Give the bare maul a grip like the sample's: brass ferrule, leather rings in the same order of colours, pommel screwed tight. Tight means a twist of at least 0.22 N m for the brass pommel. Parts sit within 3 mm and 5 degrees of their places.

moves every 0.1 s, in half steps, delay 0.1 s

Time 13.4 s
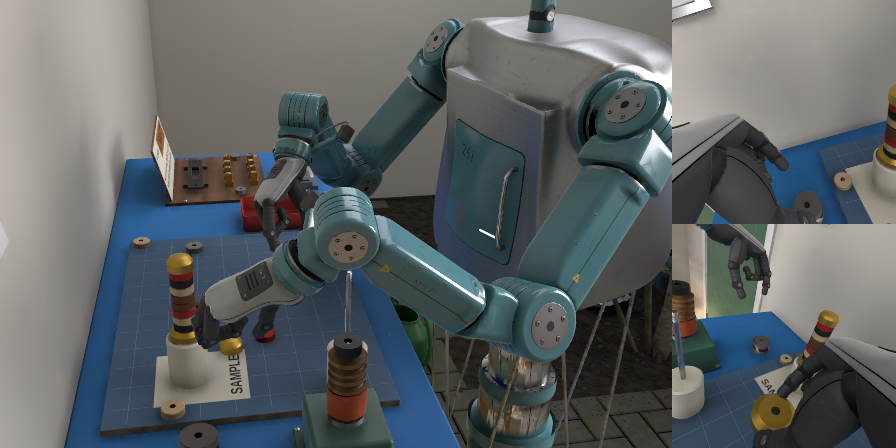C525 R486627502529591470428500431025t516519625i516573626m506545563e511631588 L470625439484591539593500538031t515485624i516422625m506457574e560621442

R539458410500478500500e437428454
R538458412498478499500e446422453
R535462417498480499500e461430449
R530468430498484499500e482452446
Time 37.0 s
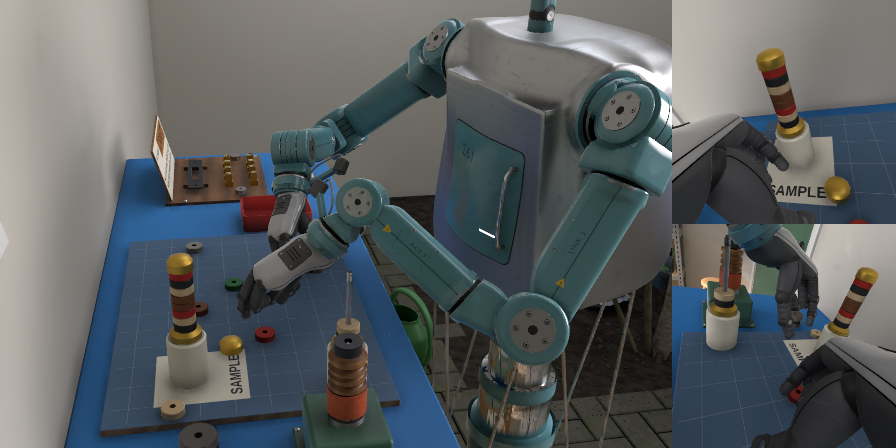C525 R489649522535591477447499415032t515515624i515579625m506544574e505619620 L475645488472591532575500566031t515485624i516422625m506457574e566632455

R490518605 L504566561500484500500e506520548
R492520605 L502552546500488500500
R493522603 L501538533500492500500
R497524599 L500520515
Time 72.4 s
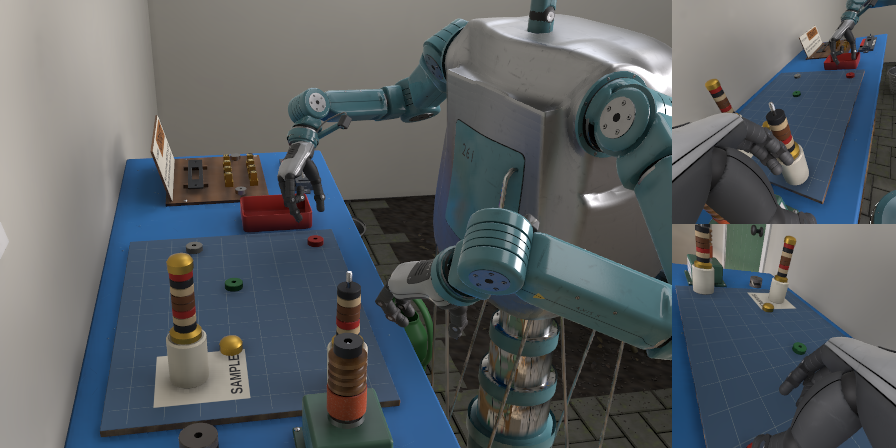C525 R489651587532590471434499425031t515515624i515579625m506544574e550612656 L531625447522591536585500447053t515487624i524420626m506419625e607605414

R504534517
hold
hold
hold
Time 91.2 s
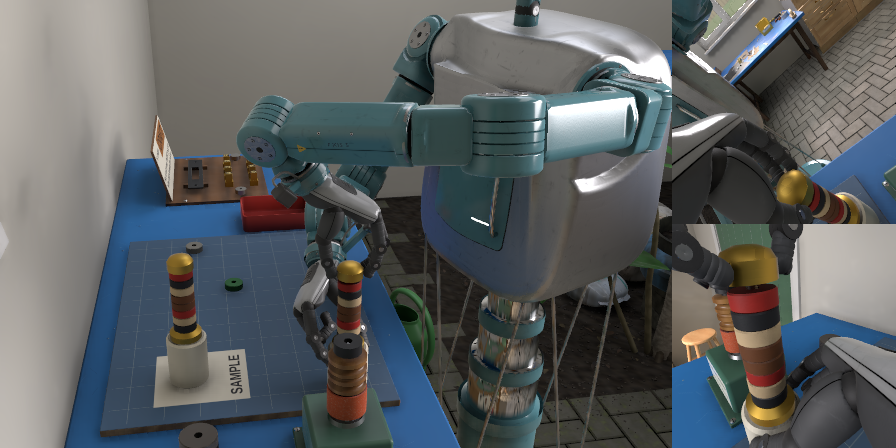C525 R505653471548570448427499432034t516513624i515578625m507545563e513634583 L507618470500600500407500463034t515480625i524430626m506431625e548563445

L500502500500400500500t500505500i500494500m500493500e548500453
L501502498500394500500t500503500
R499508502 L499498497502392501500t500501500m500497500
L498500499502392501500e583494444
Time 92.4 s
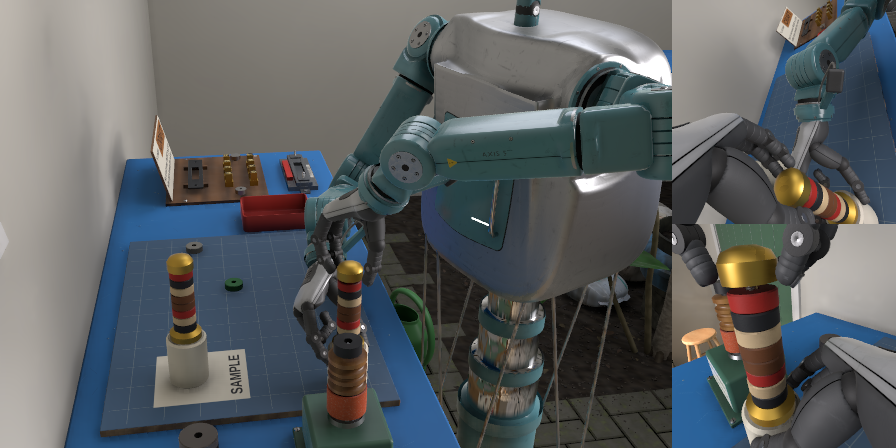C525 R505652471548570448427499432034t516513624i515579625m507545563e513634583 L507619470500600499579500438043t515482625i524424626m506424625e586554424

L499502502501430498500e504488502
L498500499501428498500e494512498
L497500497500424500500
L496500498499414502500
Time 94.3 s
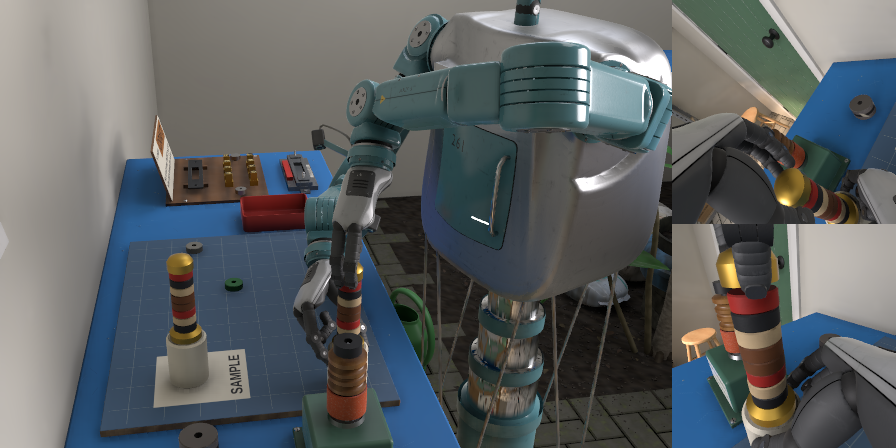C525 R505652471548570448427500432034t515513624i515579625m507545563e513633583 L506619470500600500521500598043t515482625i524424626m506424625e556549442

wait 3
Lt500495500i500505500m500504500
L500500500500504500500t500494500i500506500m500505500
L500500500500514500500i500506500m500505500
L500500500500528500500t500495500i500506500m500505500e517490490
L501500498500552500500t500500499i500506500m500505500
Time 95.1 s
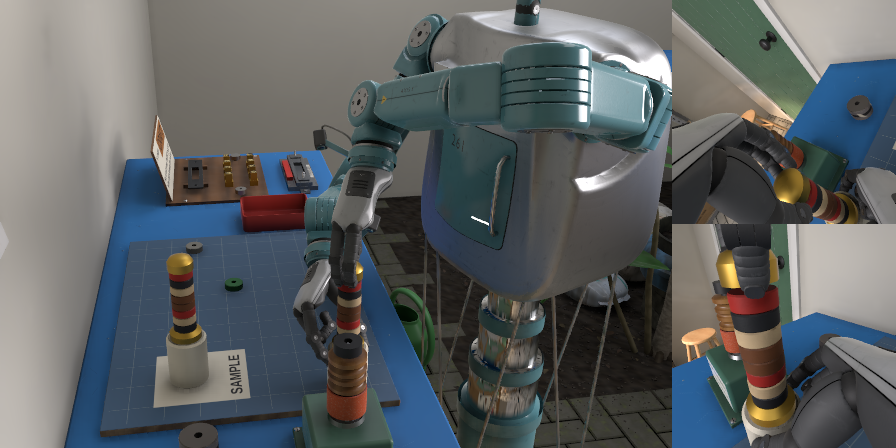C525 R505652471548570448427500432034t515513624i515579625m507545563e513633583 L506619470500600500527500596033t515477625i524430626m506429625e557548441

L501500498500574500500t500495499i499504499m500502499
L501500498500594500500t501482495i499508497m500506497e577506448
L500500500500608500500t502470491i498513496m500511496
L500500500500614500500t502469489i498516495m500512495e601518447
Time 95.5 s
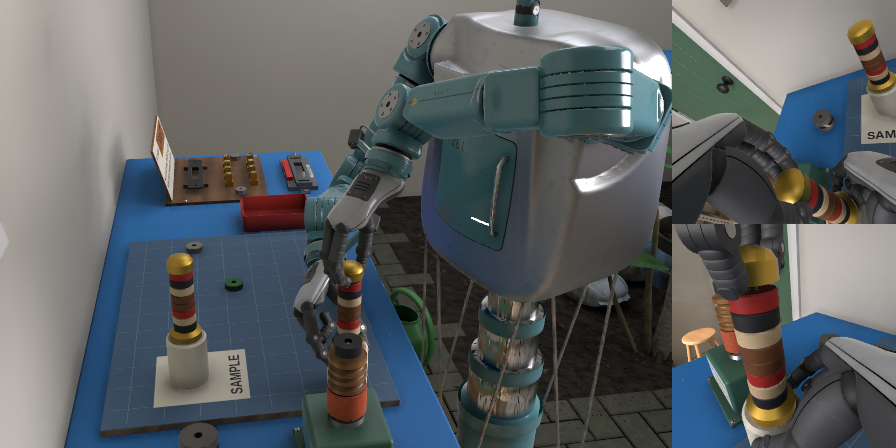C525 R505652471548570448427500432034t515513624i515579625m507545563e513634583 L506619470500600500567500574030t516477624i524431626m506431625e567548434

L501500498500614500500i498517495m500513495
L501500498500602500500e571506476
L498500499500588500500
L498500499501580498500i497518495
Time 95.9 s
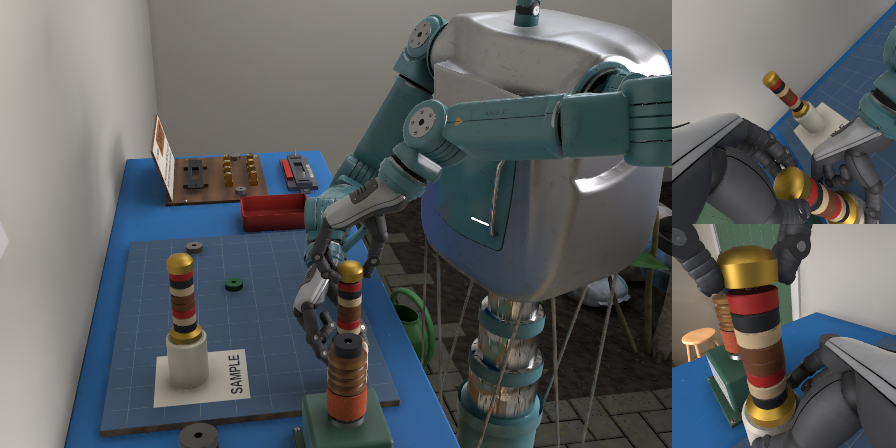C525 R505652471548570448427500432034t515513624i515579625m507545563e513634583 L507619470500600499600500505028t516474624i525431625m506432625e585551425

L498500499503576499500
L499500497502574501500e503528493
L499500497499574502500e494556489
Re500500500 L498500499500582500500e477572492
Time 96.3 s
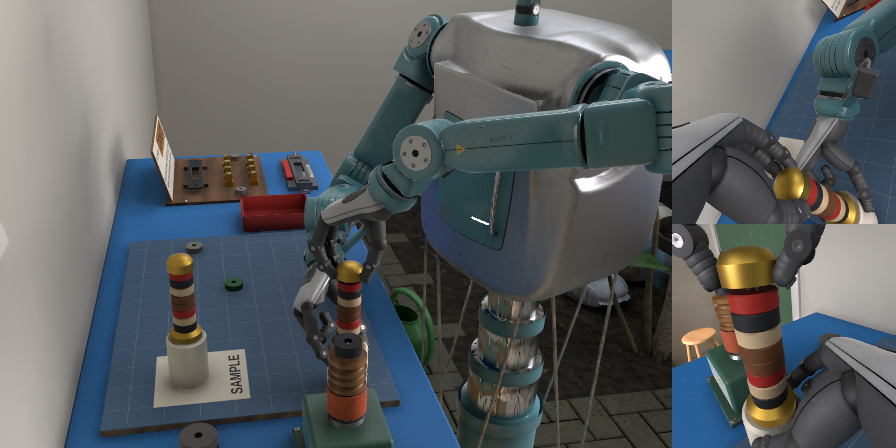C525 R505652471548570448427500432034t515513624i515579625m507545563e513633583 L506619470500600500588500452028t516474624i524431626m507432625e588554424

L498500499500594500500
L498500499500604500500
L500500500500612500500
L500500500500614500500
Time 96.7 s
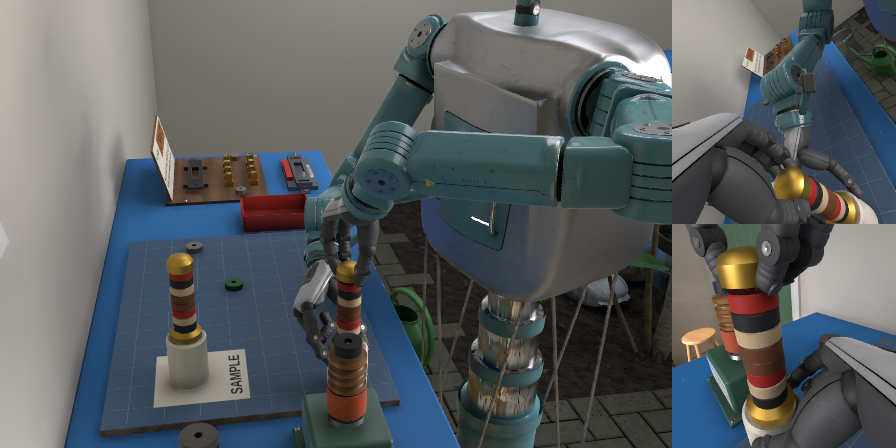C525 R505652471548570448427500432034t515513624i515579625m507545563e513633583 L506619469500600500532500405028t516474624i524431626m507431625e576567426

L500500500499616502500e406508547
L500500500499616502500
L500500500498616499500e412486563
L500500500498616499500
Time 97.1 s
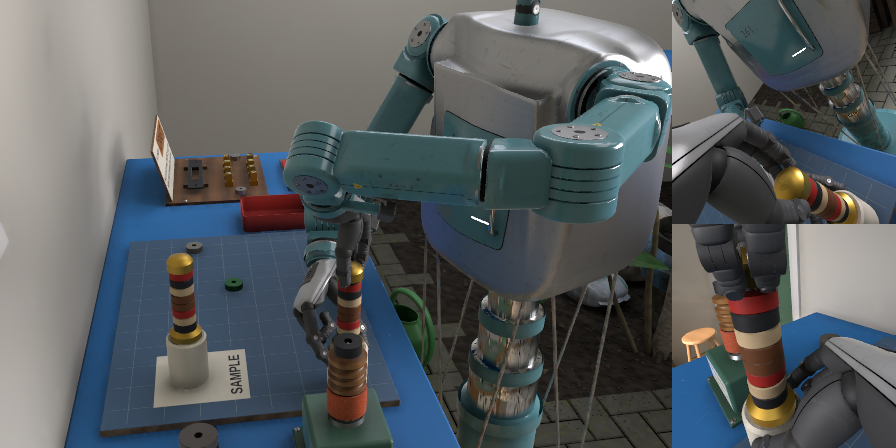C525 R505652471548570448427500432034t515513624i515579625m507545563e513633583 L506619470499600501462500408028t515474624i524431626m507432625e561569433

L498500499497616501500e435474561
L498500499498600499500t502474491i498516495m499511496e453460554
L500500500498578499500t502479494i498513496m499509497e467462540
L499500497500548500500
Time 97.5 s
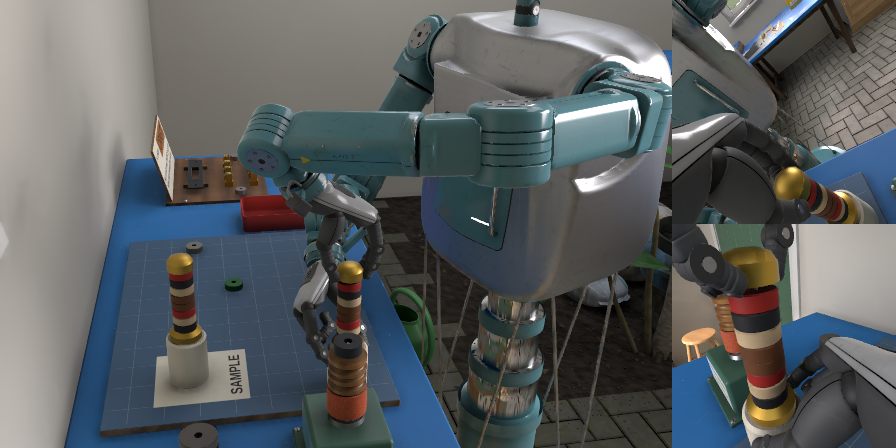C525 R505652471548570448427500432034t515513624i515579625m507545563e513634583 L506619470500600500407500462028t515475624i524431626m506432625e547563445

L499500497500522500500e496488509
hold
Lt502477493i499514496
Lt502474492i499516496m500511497
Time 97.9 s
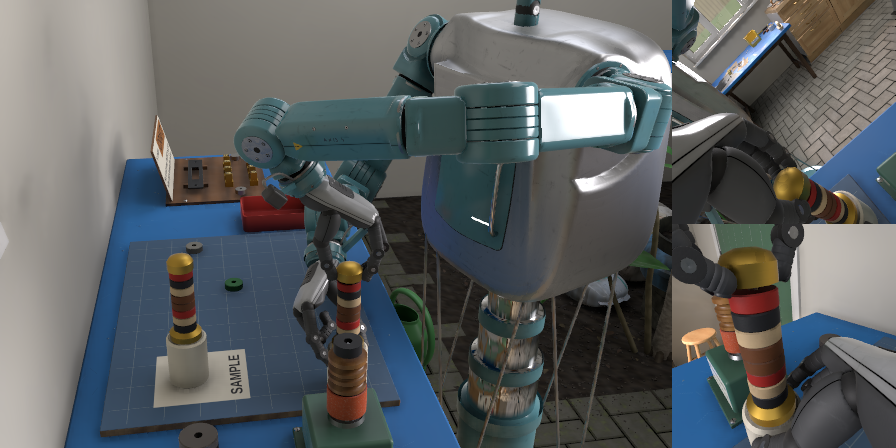C525 R505652471548570448427500432034t515513624i515579625m507545563e513633583 L506619470500600500401500484029t515475624i523431625m505432625e545560449

Lt501481494i499512497m500508497
L500500500500498500500t500494499i499503499m500502499
L500500500500494500500t500501500i499499500m500499500
L500500500500486500500t500501500i499498500m500499500
L499500497500476500500t500502500i499498500m500498500
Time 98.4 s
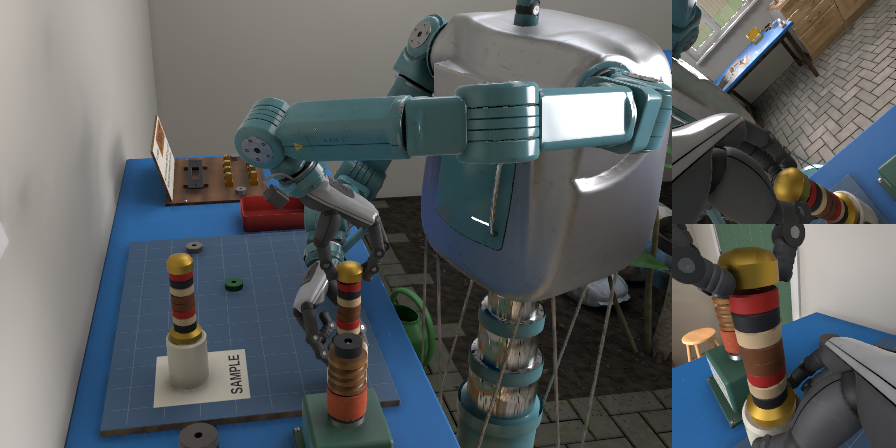C525 R505652471548570448427500432034t515513624i515579625m507545563e513633583 L506619470500600500402500479033t515477624i524429626m505430625e546560448

L499500497500456500500t501502500i500498500m500498500
L500500500500434500500t501505500i500495500m500495500e525504472
L500500500500412500500i500496500m501494500
L500500500500398500500t500503500m501496500e557494448
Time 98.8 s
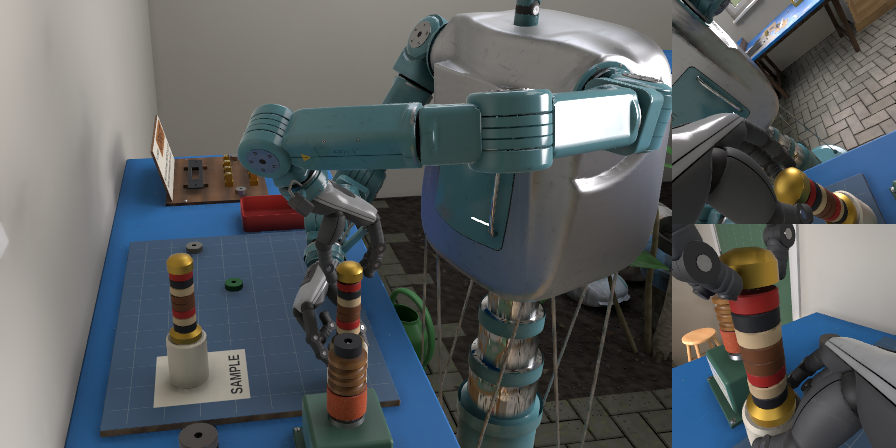C525 R505652471548570448427500432034t515513624i515579625m507545563e513633583 L506619470500600500416500446039t516480624i523425626m506426625e548561445

L501502498502394501500m501499500
L500500500502392501500m500501500
L500500500502390501500e589488445
L500498500500390500500
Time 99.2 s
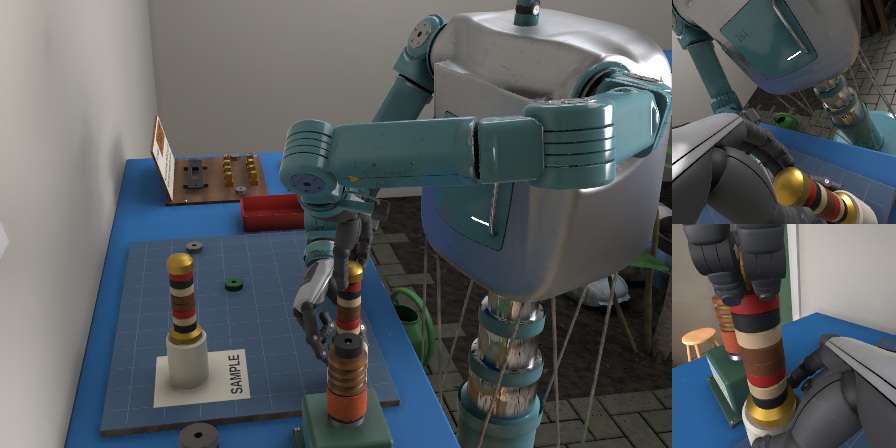C525 R505652471548570448427500432034t515513624i515579625m507545563e513633583 L506619470500600500476500403043t515482624i523424626m506424625e562561434

L500500500500392500500
L500500500501394503500e581472474
L500500500501402503500
L500498500502408501500e548442501
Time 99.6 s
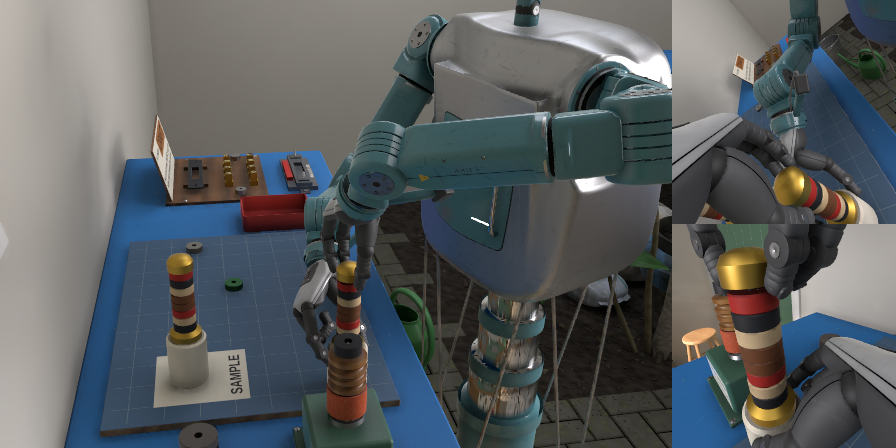C525 R505652471548570448427500432034t515513624i515579625m507545563e513633583 L506620470500600499551499414043t515482624i523424626m506424625e579556426

L499500502502420501500
L499500502502432501500
L499500502501442498500e498438525
L500500500501444498500e497464516
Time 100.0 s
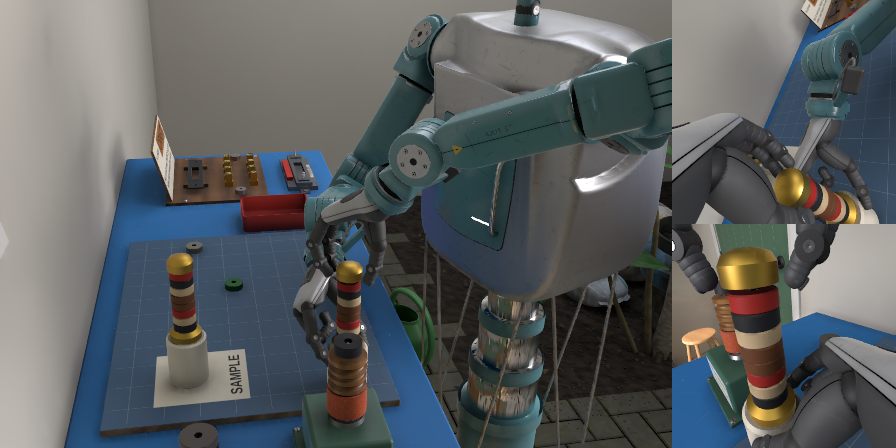C525 R505652471548570448427500432034t515513624i515579625m507545563e513633583 L506619470500600500588500452043t515482624i523424626m506424625e586544428

L500500500501438498500e501502498
L500500500500430500500e498536484
L496500498499424502500e486548483
L496500498499412502500e460538498
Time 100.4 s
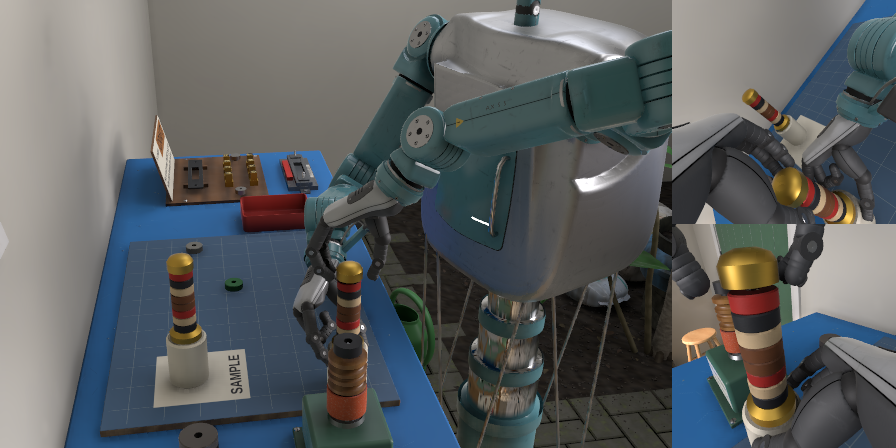C525 R505652471548570448427500432034t515513624i515579625m507545563e513633583 L507619470501600500600499495043t515482624i523424626m506424625e585542428

L496498498499400502500
L498498499499392502500
L498500499500390500500e405484553
L500502500500390500500
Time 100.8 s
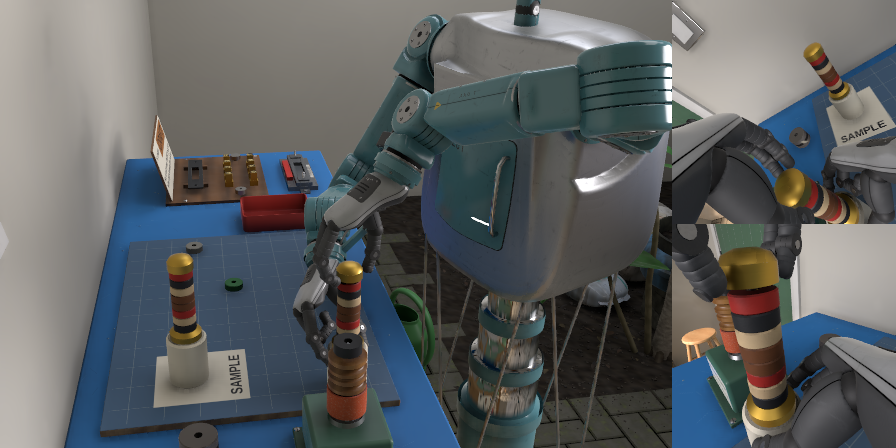C525 R505652471548570448427500432034t515513624i515579625m507545563e513633583 L506619470500600500572500569043t515482624i523424626m506424625e568545434

L500502500500392500500e414494563
L500502500500408500500e434488559
L500500500498430499500
L500500500498460499500
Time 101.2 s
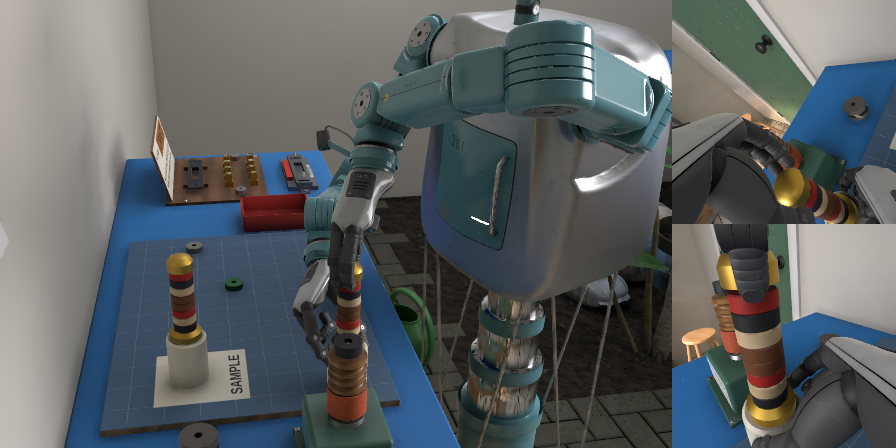C525 R505652471548570448427500432034t515513624i515579625m507545563e513633583 L506619470499600500520500598043t515482624i523424626m506424625e557544443

L500502500501484498500
hold
L500500500
hold
Lt500496500i501505500m500504500
L498500499500502500500t500495500m500505500
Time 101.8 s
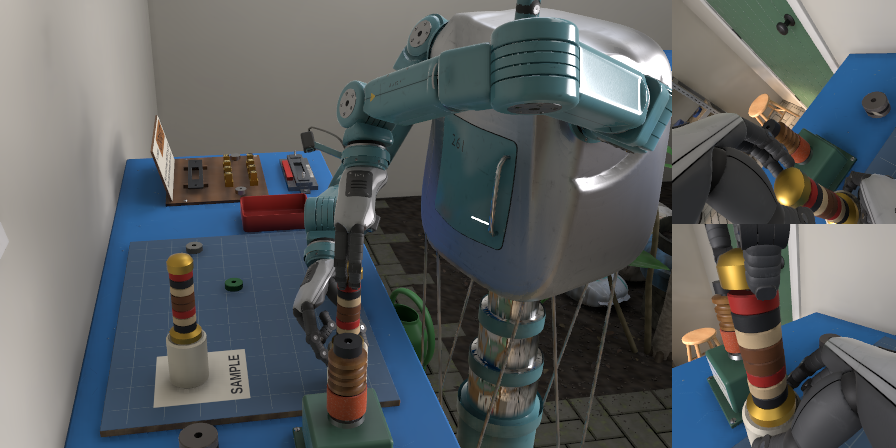C525 R505652471548570448427500432034t515513624i515579625m507545563e513633583 L506619470500600500508500600043t515482624i523424626m506424625e553544446

L498500499500508500500i500506500m500505500
L500500500500518500500t500496500i500506500m500505500
L500500500500534500500t500497500i500506500m500505500
L500500500500558500500t499501500i500502500m501500500e536492472
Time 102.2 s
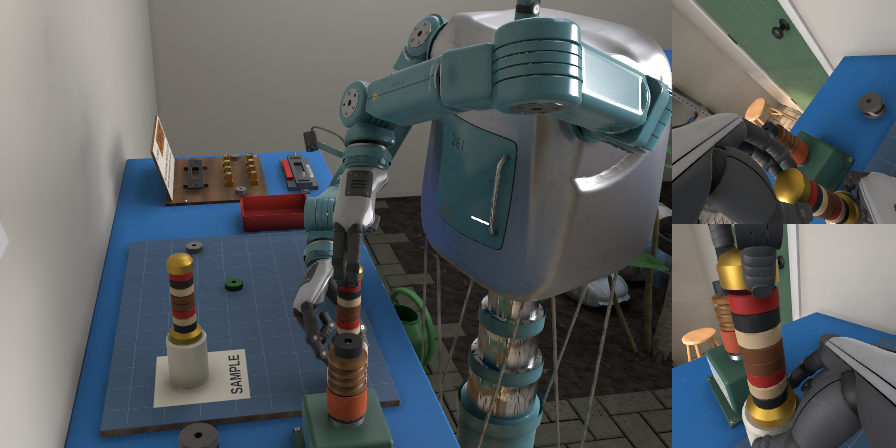C525 R505652471548570448427500432034t515513624i515579625m507545563e513633583 L506619470500600500514500599033t516478624i524430626m506429625e554544445

L500502500500582500500t500491498i499505498m500504498
L500502500502602501500t501479494i498511496m500509496e578500444
L501500498502612501500t503469490i498516495m499514495
L501500498500616500500t502471490
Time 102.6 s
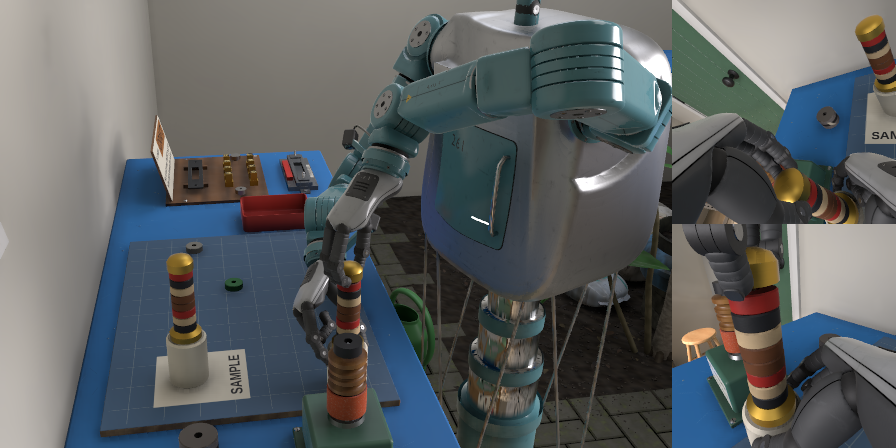C525 R505652471548570448427500432034t515513624i515579625m507545563e513633583 L506619470500600500563500577030t516476624i524431625m506431625e565543437

L501500498500612500500t502471490i498517495m500514495e594520453
L501500498500600500500
L501500498500590500500e552496485
L501500498503582499500
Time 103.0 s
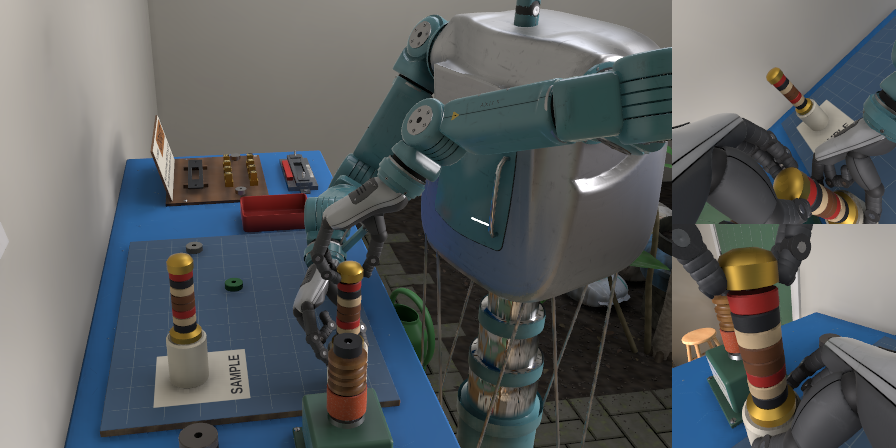C525 R505652471548570448427500432034t515513624i515579625m507545563e513634584 L506619470500600499600500502028t516475624i525432625m507432625e585547427

L499500497502572501500
L497500497500566500500e508536486
L497500497500568500500e499564482
L499500497500576500500t501479494i497513497m499510497e490580483
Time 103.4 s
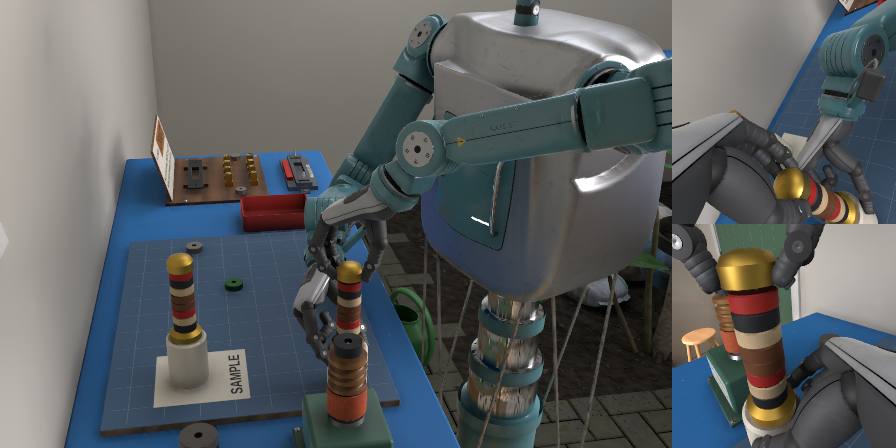C525 R505652471548570448427500432034t515513624i515579625m507545563e513633583 L506619470500600500591500458028t516475624i525432625m507432625e588549425

Re500500500 L499500497500584500500t501477493m499511497e475578492
L499500497500592500500t502473490i497516495m499513495
L498500499500604500500t502472490i497517495m500514495
L498500499500614500500
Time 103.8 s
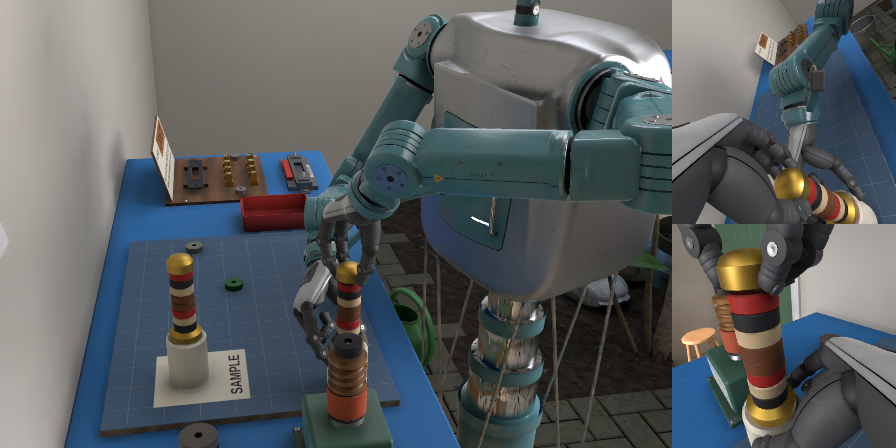C525 R505652471548570448427500432034t515513624i515579625m507545563e513633583 L506619469500600500553500415028t517474624i525431626m506431625e583563424

L498500499500618500500t501472490
L498500499499616502500e404504550
L499500502499616502500e405490559
L500500500497616501500
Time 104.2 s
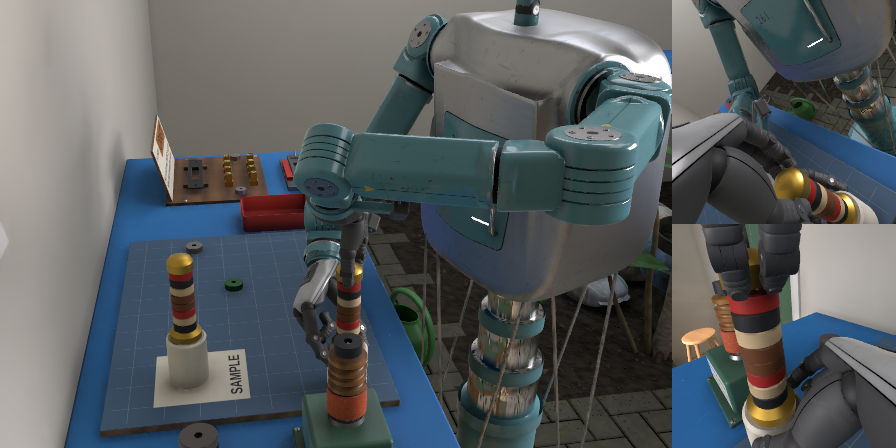C525 R505652471548570448427500432034t515513624i515579625m507545563e513633583 L506619470500600501475501403028t517474624i524432626m506432625e564568431

L498500499498618499500e424490565
L498500499498606499500e440476559
L499500502498584499500e461464546
L500500500497556501500e479468528
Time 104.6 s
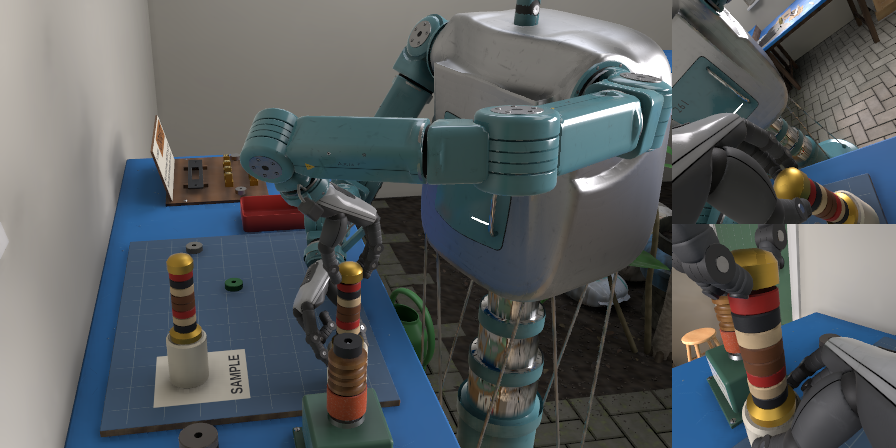C525 R505652471548570448427500432034t515513624i515579625m507545563e513633583 L506620470500600501413501451028t516474624i524432626m506432625e549565444

L498500499497528501500t500478493i498514496m500511496
Lt500481495i498512497m500509497
L501500498500500500500
hold
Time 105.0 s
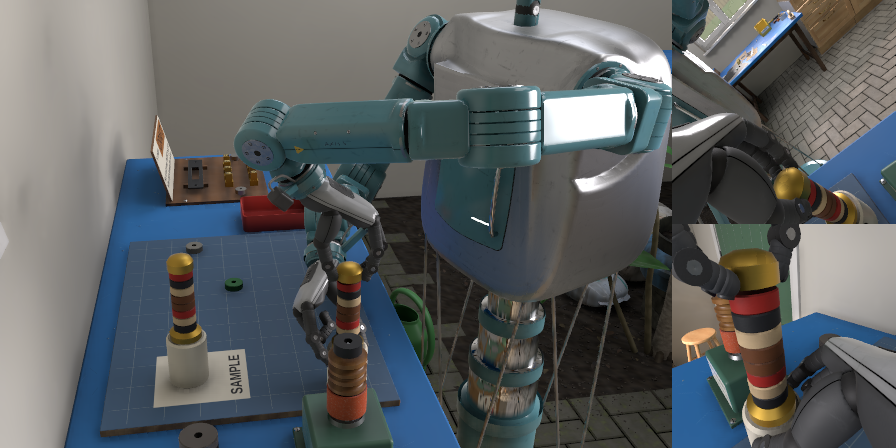C525 R505652471548570448427500432034t515513624i515579625m507545563e513633583 L506619470500600500403500475028t516475624i524432626m506432625e546561448

L498500499t500484496i498510498m500507498
L498500499500498500500t500493498i499504499m500503499
L498500499500496500500t501500500i500499500m500499500
L498500499500488500500t500501500i500499500m500499500
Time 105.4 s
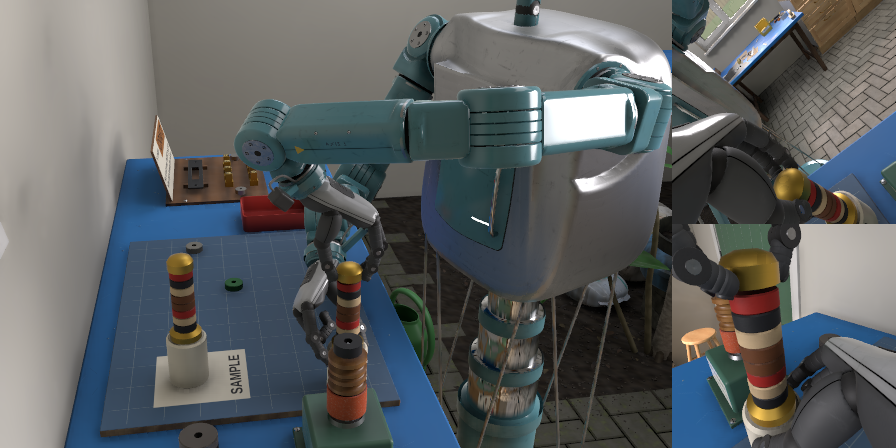C525 R505652471548570448427500432034t515513624i515579625m507545563e513633583 L506619470500600500403500475029t516476624i524431626m506431625e546561447

L500500500500478500500t500502500i500498500m500498500
L500500500500460500500t500502500i500498500m500498500e516500483
L500502500500440500500t500505500i500495500m500495500
L498500499500418500500t500506500i500495500e541498461
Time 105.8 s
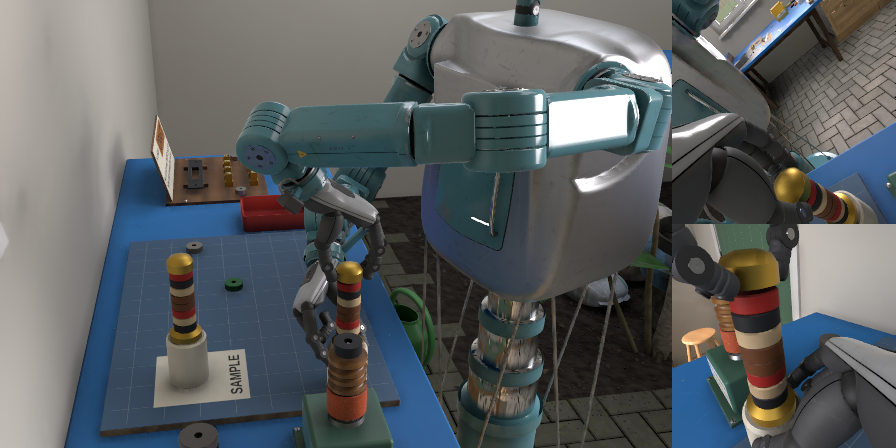C525 R505652471548570448427500432034t515513624i515579625m507545563e513633583 L506619470500600500409500459034t516478624i524429626m506429625e548562446

L501500498500402500500t500504500
L501500498500394500500t499501500e570494443
L500500500502392501500
L500500500502392501500i499500499e586488447
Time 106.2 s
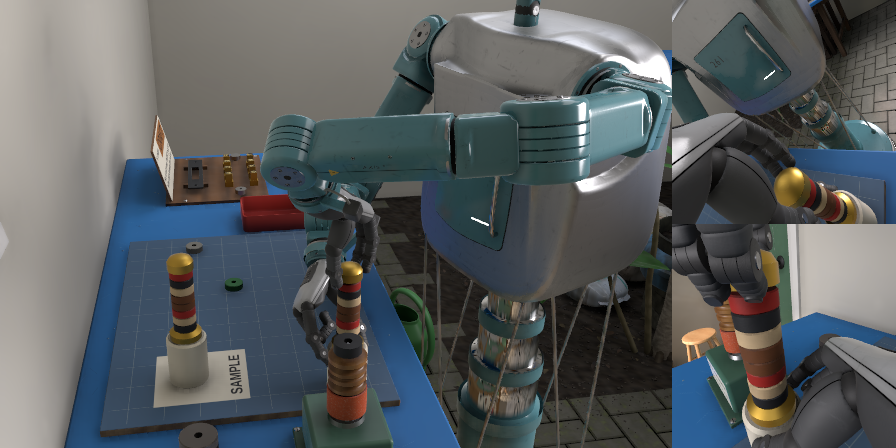C525 R505652471548570448427500432034t515513624i515579625m507545563e513633583 L506620470500600499462499408044t515483624i524424626m506424625e562561433

L500500500502392501500
Re502502501 L500500500500392500500e587476463
L500500500500394500500
L500500500501404503500e564458488
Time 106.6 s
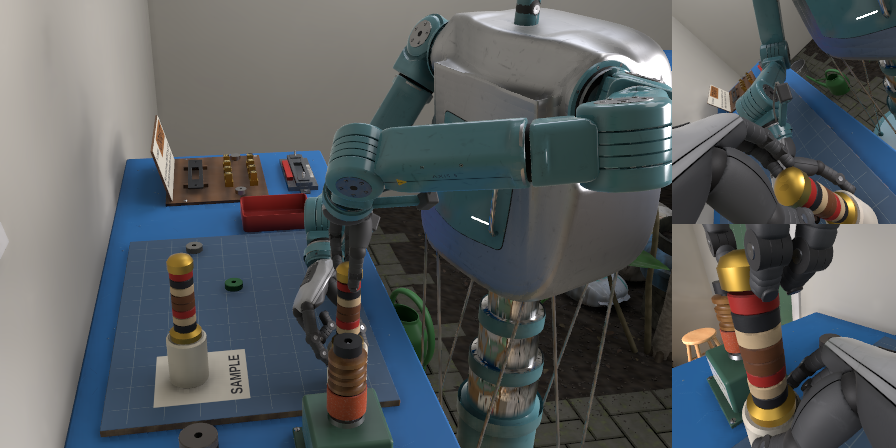C525 R505652471548570448427500432034t515513624i515579625m507545563e513633583 L506620470501600499528499404043t515482624i523424625m506424625e576558427

L500500500501414503500
L500500500502422501500
L499498502502430501500
L499498502500438500500e499444522
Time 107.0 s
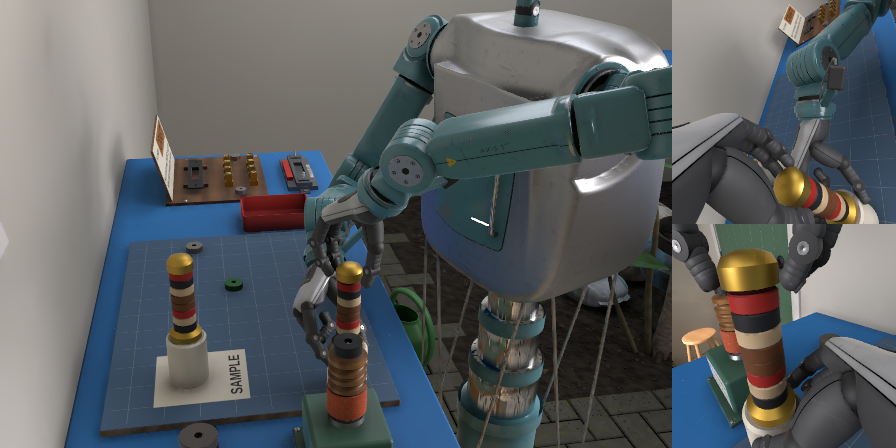C525 R505652471548570448427500432034t515513624i515579625m507545563e513634583 L506620470500600499580500440043t515482624i523424625m506424625e586548426

L499500502501440498500e498474510
L500502500501436498500e499514493
L498502499500424500500e489544485
L497498497499414502500
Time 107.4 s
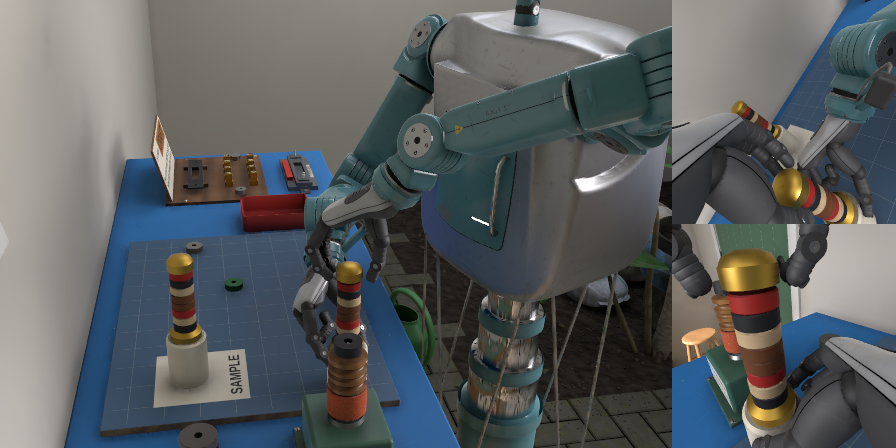C525 R505652471548570448427500432034t515513624i515579625m507545563e513633583 L507620470501600500598499479043t515482624i523424625m506424625e585542428

L496498498501404503500
L496498500501396503500
L497500501500392500500e407482549
L498500499500390500500
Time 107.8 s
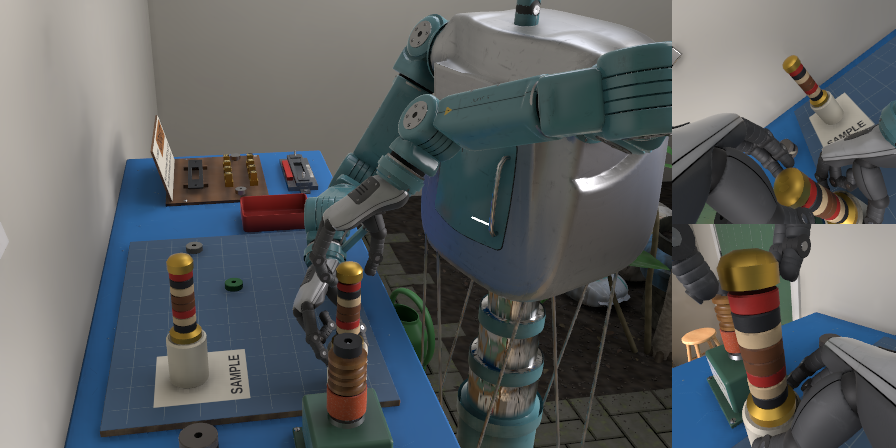C525 R505652471548570448427500432034t515513624i515579625m507545563e513633583 L506619470500600500590500544043t515482624i523424625m506424625e576546430

L500500500498390499500e410488564
L500502500498394499500
L500502500498414499500e442490554
L500502500500436500500
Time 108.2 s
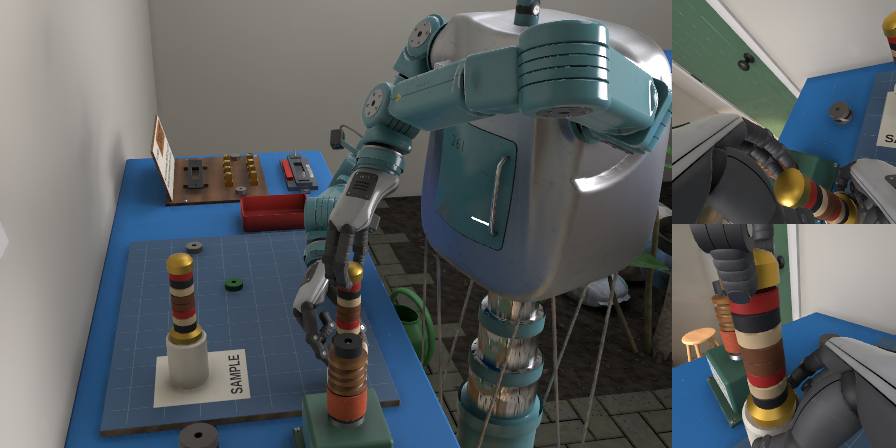C525 R505652471548570448427500432034t515513624i515579625m507545563e513633583 L506619470500600500526500597043t515482624i523424625m506424625e555543445

L500500500500464500500
hold
hold
hold
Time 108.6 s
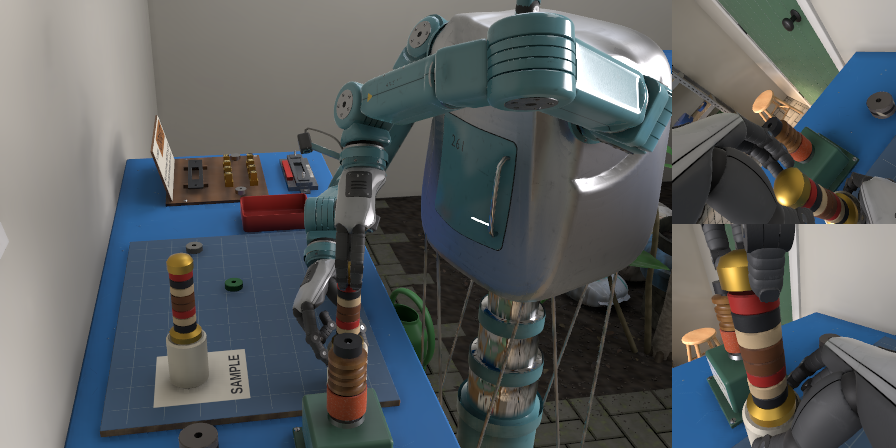C525 R505652471548570448427500432034t515513624i515579625m507545563e513633583 L506620470500600500504500600043t515482624i523424625m506424625e553543447

L500500500500502500500t500495500i500504500m500505500
L500500500500506500500
L500500500500516500500i500504500m501505500
L498500499500528500500t500496500i500504500m501505500
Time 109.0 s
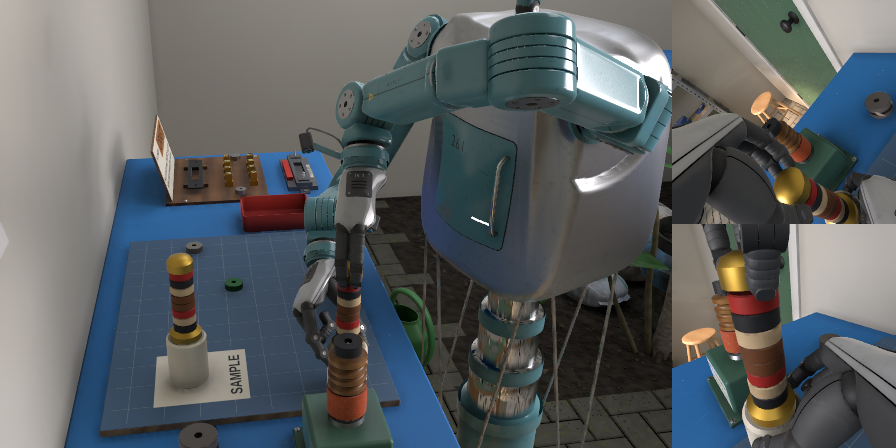C525 R505652471548570448427500432034t515513624i515579625m507545563e513633583 L506619470500600500509500600035t515478624i523428625m506429626e553543447

L498500499500548500500t500496500m500505500
L501500498500570500500t500496500i500504500m500500499e545490465
L501500498501588498500t500495499i500501500m500504499
L500500500501600498500t501483496i499507499m500509497
